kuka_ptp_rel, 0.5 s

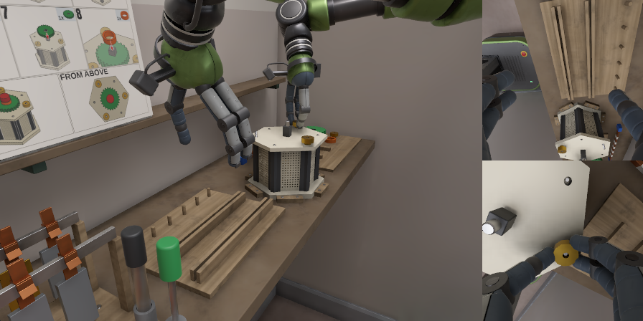R joints -22 25 56 35 -95 68, 526 19 141, 2 -3 -100, 68 -73 4, 14, tips 0 -15 144, 12 16 146, -12 17 146. L joints 36 4 94 35 -76 138, 475 402 202, -3 -21 -98, 99 -14 0, 99, tips 0 59 146, 12 -58 147, -12 -57 147. Torso joints 842. Base. Camera 175 740 351, 55 -75 -36, -81 -58 -3

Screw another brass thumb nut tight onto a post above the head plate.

R: PTP_REL {A1 -2.75, A2 -10.47, A3 14.99, A4 -11.84, A5 33.09, A6 58.14}
R: GRIP(0.0)
L: GRIP(99.7)
